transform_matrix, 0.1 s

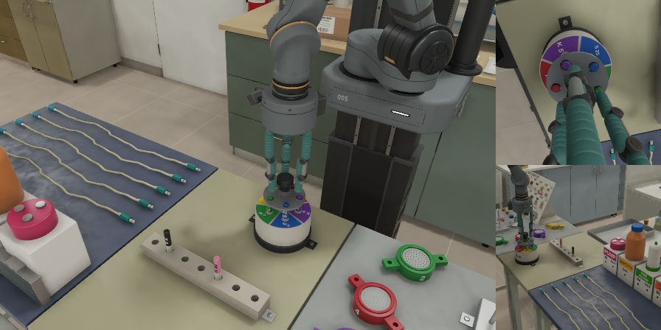R 380 -38 149, 0 0 -100, 85 52 0, 44. Camera 952 271 657, -66 -47 -59, -57 82 -1
matrix: -0.523 0.853 -0.003 0.380 0.853 0.523 0.003 -0.038 0.005 -0.001 -1.000 0.149; gripper: 0.044

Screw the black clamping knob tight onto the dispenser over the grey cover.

matrix: -0.522 0.853 -0.003 0.381 0.853 0.522 0.004 -0.039 0.005 -0.001 -1.000 0.148; gripper: 0.024
